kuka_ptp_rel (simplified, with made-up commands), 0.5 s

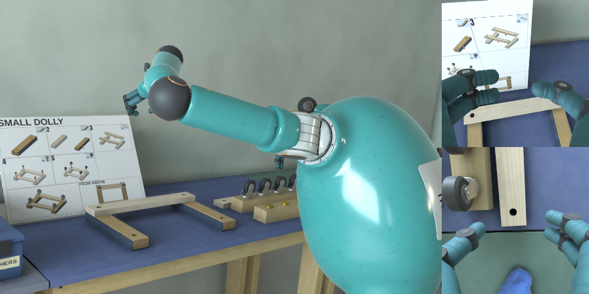R joints 36 82 -2 113 -84 91 -135, 431 -352 102, 5 26 -96, 98 -18 0, 71, tips 0 -45 145, 12 43 146, -12 43 146. L joints 103 91 -56 113 -94 62 -58, 593 245 311, 65 -26 -71, -37 -93 0, 34, tips 0 26 130, 12 -25 131, -12 -24 130. Torso joints 403. Base. Camera -546 1329 535, 60 -78 -19, -78 -62 9

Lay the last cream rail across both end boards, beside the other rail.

R: PTP_REL {A1 -3.59, A2 -0.94, A3 0.21, A4 -0.01, A5 -1.97, A6 -2.50, A7 -1.93}
R: GRIP(71.4)
